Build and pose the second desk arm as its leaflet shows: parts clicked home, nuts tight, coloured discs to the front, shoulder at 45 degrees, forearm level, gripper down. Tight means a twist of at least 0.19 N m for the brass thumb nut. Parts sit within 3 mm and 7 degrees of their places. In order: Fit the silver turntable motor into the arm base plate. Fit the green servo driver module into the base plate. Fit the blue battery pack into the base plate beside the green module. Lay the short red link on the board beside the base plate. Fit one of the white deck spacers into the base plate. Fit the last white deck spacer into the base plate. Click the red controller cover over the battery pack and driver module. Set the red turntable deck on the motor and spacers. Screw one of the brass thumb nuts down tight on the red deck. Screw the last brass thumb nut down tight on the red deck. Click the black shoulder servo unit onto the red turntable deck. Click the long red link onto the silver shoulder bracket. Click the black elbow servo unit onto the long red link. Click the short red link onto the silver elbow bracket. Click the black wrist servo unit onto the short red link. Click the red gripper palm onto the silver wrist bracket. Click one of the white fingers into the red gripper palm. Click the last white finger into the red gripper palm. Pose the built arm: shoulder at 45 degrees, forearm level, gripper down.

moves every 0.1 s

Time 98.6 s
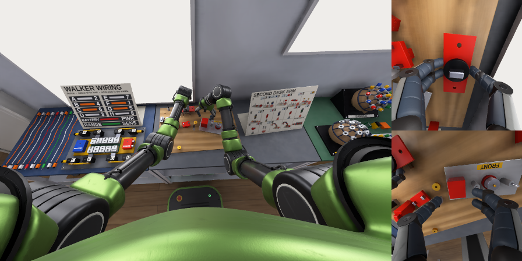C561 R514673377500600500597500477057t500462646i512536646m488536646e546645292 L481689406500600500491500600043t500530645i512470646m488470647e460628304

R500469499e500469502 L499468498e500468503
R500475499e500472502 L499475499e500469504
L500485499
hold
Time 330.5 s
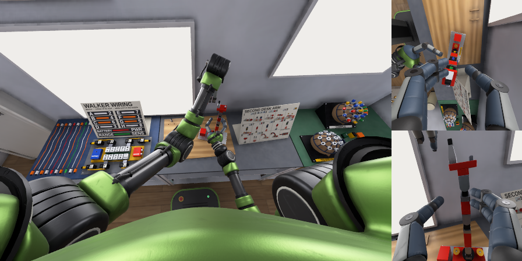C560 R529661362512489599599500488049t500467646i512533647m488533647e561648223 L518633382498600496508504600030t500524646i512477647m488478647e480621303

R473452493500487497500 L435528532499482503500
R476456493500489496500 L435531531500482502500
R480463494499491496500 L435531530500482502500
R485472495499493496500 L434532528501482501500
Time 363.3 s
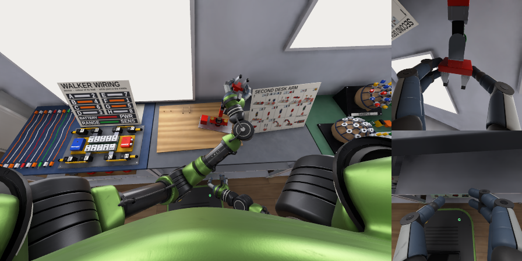C560 R531712286491575566599501513044t500469645i512530647m488530647e608621207 L548602370533504594413462532047t500531644i512467646m488467646e480642268

L526506492506500524500
L525507492506500524500
L524508493506500524500
L524509493506500524500
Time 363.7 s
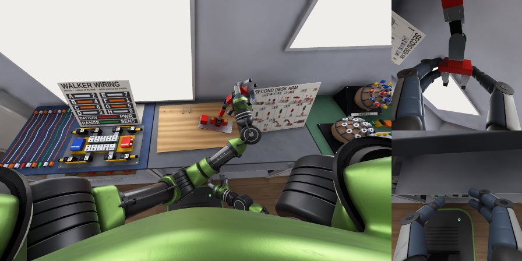C560 R531712286491575566599501513044t500469645i512530647m488530647e608621207 L557604368531507595427438528047t500531644i512467646m488467646e483640267

L524510493506500523500
L523511493505500523500
L523512493505501524500
L522513494506501524500
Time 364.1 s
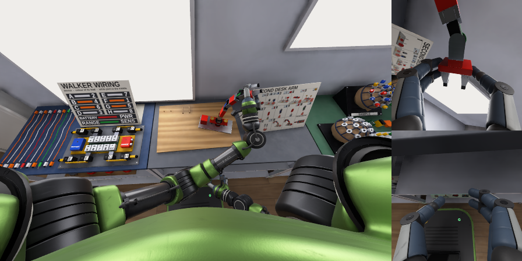C560 R531712286491575566599501513044t500469645i512530647m488530647e608621207 L564608367529510595446420525047t500531644i512467646m488467646e486639267

L521514494506501524500
L520515494506500524500
L519516494506500524500
L518517495506500524500
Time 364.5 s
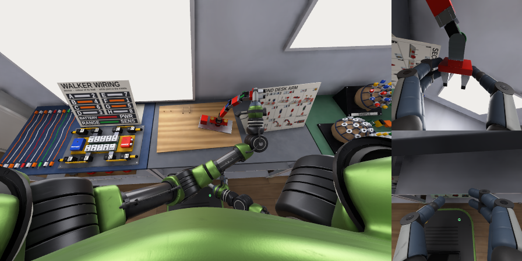C560 R531712286491575566599501513044t500469645i512530647m488530647e608621207 L571613365526511596469407519047t500531644i512467646m488467646e487638267

L517518495506500524500
L516519495505500524500
L516520495505500524500
L514520496506500524500
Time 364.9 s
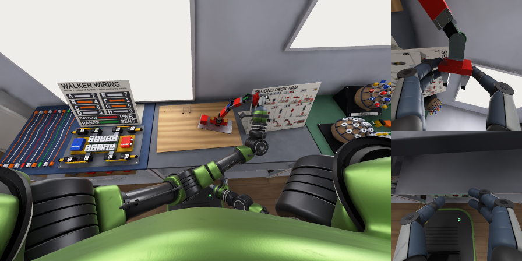C560 R531712286491575566599501513044t500469645i512530647m488530647e608621207 L576620364522512597495401513047t500531644i512467646m488467646e489637267

L513520496506501524500
L512520496506501524500
L511520496505500524500
L511521497505500525500
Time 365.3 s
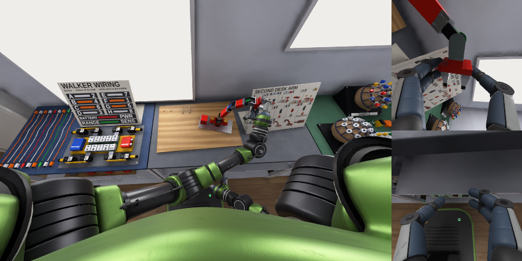C560 R531712286491575566599501513044t500469645i512530647m488530647e608621207 L580627363519511598522403507047t500531644i512466646m488467646e489637267

L510521497505500525500
L509522497506500525500
L507522497506500524500
L506521498506501524500
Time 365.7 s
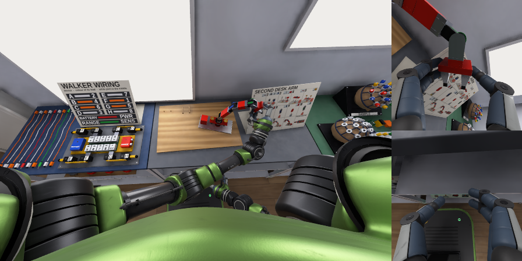C560 R531712286491575566599501513044t500469645i512530647m488530647e608621207 L583634362516510598548412501047t500531644i512467646m488467646e490637267

L505521498505501524500
L504522498505500525500
L503522498505500525500
L502521499506500525500
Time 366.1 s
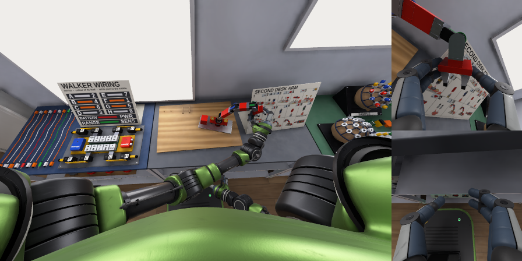C560 R531712286491575566599501513044t500469645i512530647m488530647e608621207 L585641362513508599570429497047t500531644i512466646m488467646e490637267

L501521499506500524500
L500520499506500524500
L499520499505500525500
L498520500505500525500
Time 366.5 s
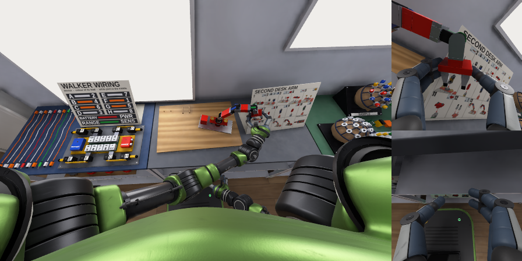C560 R531712286491575566599501513044t500469645i512530647m488530647e608621207 L585647362511505599587450493047t500531644i512466646m488467646e489637268

L498519500505500525500
L497519500505500525500
L497518500505500524500
L496516500505501521500
